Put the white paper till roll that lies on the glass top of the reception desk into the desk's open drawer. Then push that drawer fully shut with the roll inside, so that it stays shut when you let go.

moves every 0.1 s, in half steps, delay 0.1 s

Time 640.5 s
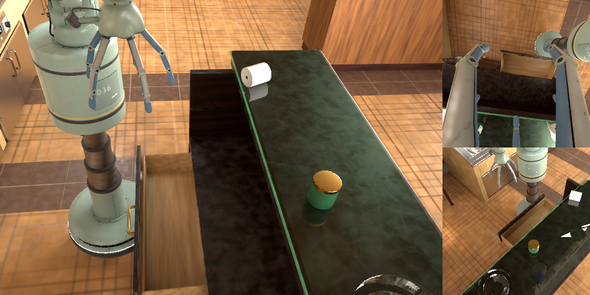C544 R453628427500600500561500580182t500400692i595469692m559581692r441581692l405469692e427555470

hold
R510504512500504500500t500506500i494502500m497495500r503495500l506502500
R525508529500510500500t500512500i489504500m493491500r507491500l511504500
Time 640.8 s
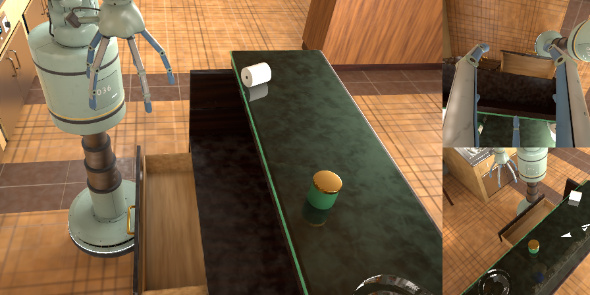C544 R453628427500600500561500579182t500400692i595469692m559581692r441581692l405469692e427555470

R543512550500516500500t500511500i489503500m493491500r507491500l511503500
R557514562500520500500t500508500i490503500m494491500r506491500l510503500
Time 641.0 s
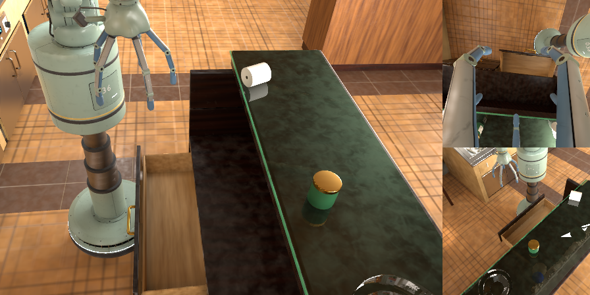C544 R457629431500600500565500576168t500410692i586472692m553573692r447573692l414472692e428554473

R563518572500522500500t500505500i496501500m498497500r502497500l504501500
R565520573500524500500t500505500i496501500m498497500r502497500l504501500
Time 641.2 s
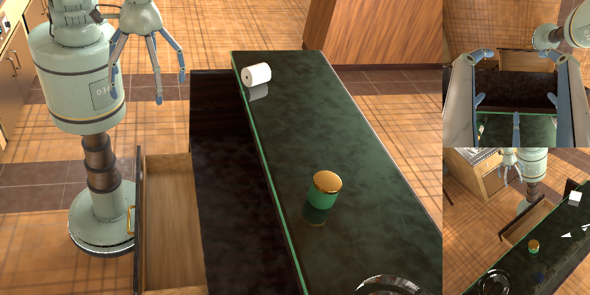C544 R463631438500600500570500571157t500414692i580474692m550568692r450568692l420474692e432552478

R566520576500524500500t500501501i491503501m494492501r506492501l509503501
R567518574500524500500t500517502i467511501m479471501r521471501l533511501
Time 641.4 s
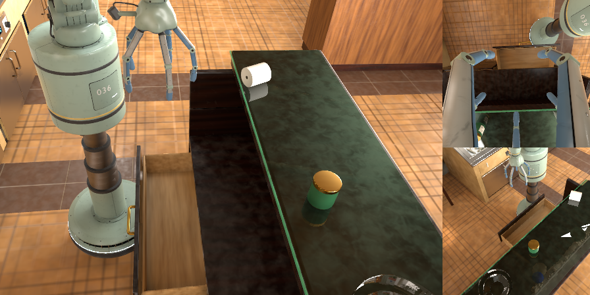C544 R470633447500600500577500564153t500417692i578474692m549567692r451567692l421474692e436551484

R568520577501524498500t500501499i501500499m500501499r500501499l499500499
R569520575501524498500
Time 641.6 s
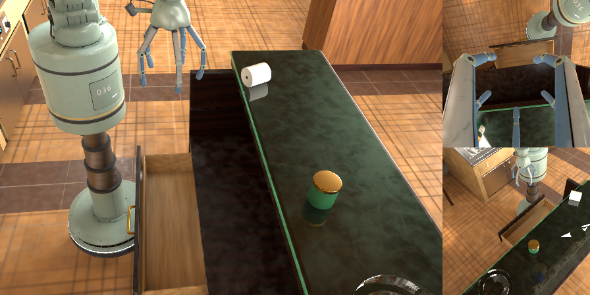C544 R479636457500600499583500555119t500427693i559481693m536550693r464550693l441481693e443551493

R567520574500524500500
R568520577503524499500t500498500
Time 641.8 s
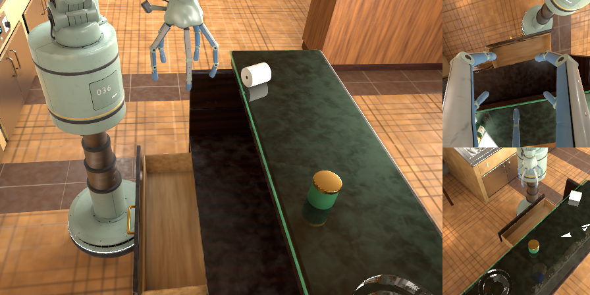C544 R486638465500600499588501547149t500419691i576475691m547565691r453565691l424475691e447553498

R568520577501524498500m501501500r499501500
R567520574501524498500
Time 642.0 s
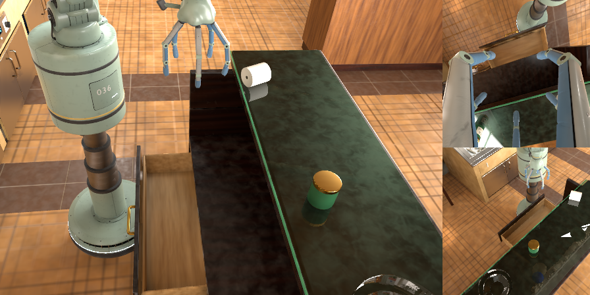C544 R492640471500600500591500541150t500418691i577475691m548566691r452566691l423475691e450553500

R567520574501524498500
R569522575501524498500
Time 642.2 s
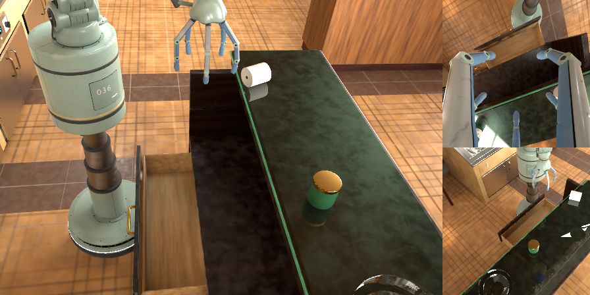C544 R499642480499600500595501533151t500418692i577475691m548566691r452566691l423475691e454555505

R569520575501524498500
R566520576501526498500
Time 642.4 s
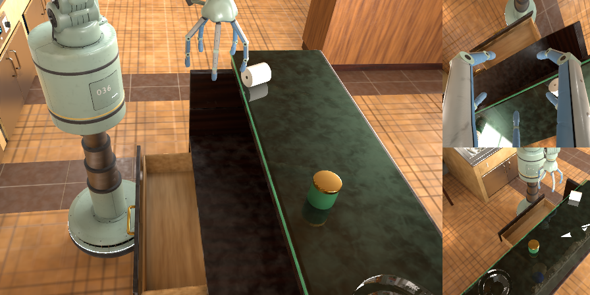C544 R506644488499600499597501524151t500418692i577475691m548566691r452566691l423475691e459558508

R566522576501524498500
R566522576501524498500
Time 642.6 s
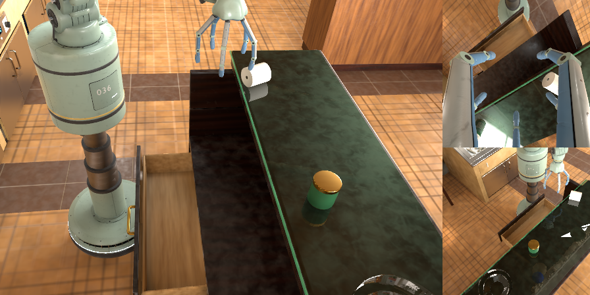C544 R514646496499600499599501514151t500418692i577475691m548566691r452566691l423475691e464561511

R568520577501524498500
R567520574501524498500e556540532
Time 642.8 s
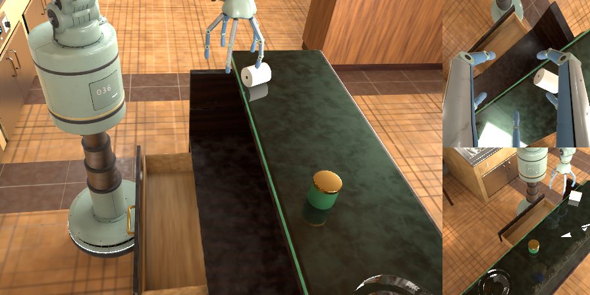C544 R521649504499600499600501505151t500418692i577475691m548566691r452566691l423475691e470566514

R563522570501524498500e554534543
R559518568501522498500e553538544
